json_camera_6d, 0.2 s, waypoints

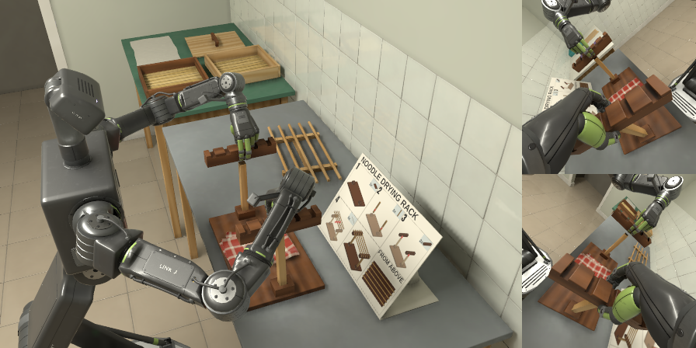R 44 129 1341, 5 81 59, -34 -54 77, 34, tips 15 20 124, 23 69 125, 7 69 126, -10 43 56, -22 41 51. L -61 -67 1615, 4 81 58, -34 -54 77, 34, tips 15 -20 125, 24 -69 125, 6 -70 125, -10 -43 56, -22 -42 51. Base. Camera 1166, -3 -81 -59
{"right": {"position": [0.044, 0.129, 1.341], "rotation": [-0.940, 0.240, -0.242, -0.336, -0.540, 0.772], "gripper": 0.034, "thumb": [0.015, 0.020, 0.124], "index": [0.023, 0.069, 0.125], "middle": [0.007, 0.069, 0.126], "ring": [-0.010, 0.043, 0.056], "little": [-0.022, 0.041, 0.051]}, "left": {"position": [-0.061, -0.067, 1.615], "rotation": [-0.941, 0.229, -0.250, -0.337, -0.539, 0.772], "gripper": 0.034, "thumb": [0.015, -0.020, 0.125], "index": [0.024, -0.069, 0.125], "middle": [0.006, -0.070, 0.125], "ring": [-0.010, -0.043, 0.056], "little": [-0.022, -0.042, 0.051]}, "base": [0.000, 0.000, 0.000]}

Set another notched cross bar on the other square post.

{"right": {"position": [0.044, 0.134, 1.342], "rotation": [-0.943, 0.241, -0.231, -0.328, -0.546, 0.771], "gripper": 0.019, "thumb": [0.015, 0.029, 0.123], "index": [0.023, 0.065, 0.125], "middle": [0.007, 0.064, 0.124], "ring": [-0.010, 0.042, 0.057], "little": [-0.021, 0.041, 0.052]}, "left": {"position": [-0.060, -0.061, 1.619], "rotation": [-0.941, 0.230, -0.249, -0.336, -0.542, 0.770], "gripper": 0.019, "thumb": [0.016, -0.030, 0.123], "index": [0.023, -0.064, 0.124], "middle": [0.006, -0.066, 0.124], "ring": [-0.010, -0.043, 0.055], "little": [-0.021, -0.042, 0.051]}, "base": [0.000, 0.000, 0.000]}
